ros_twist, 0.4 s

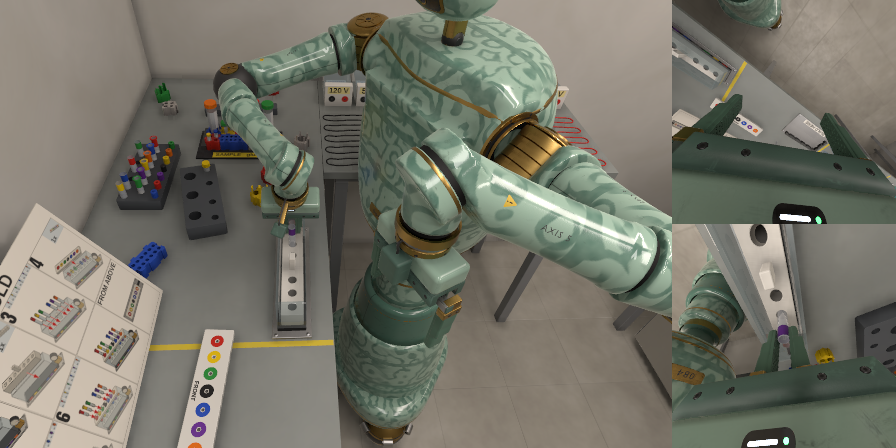R 342 -43 112, -11 -22 -97, 89 -45 0, 15. L 355 330 327, 1 0 -100, 0 100 0, 110. Base. Camera 619 559 805, -38 -59 -72, -87 50 5

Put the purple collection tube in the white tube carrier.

right_twist: {linear: {x: -0.001, y: -0.001, z: -0.047}, angular: {x: 0.00, y: 0.00, z: 0.00}}
right_gripper: {position: 0.012}
left_twist: {linear: {x: 0.000, y: 0.000, z: 0.000}, angular: {x: 0.00, y: 0.00, z: 0.00}}
left_gripper: {position: 0.110}
cmd_vel: {linear: {x: 0.000, y: 0.000}, angular: {z: 0.000}}
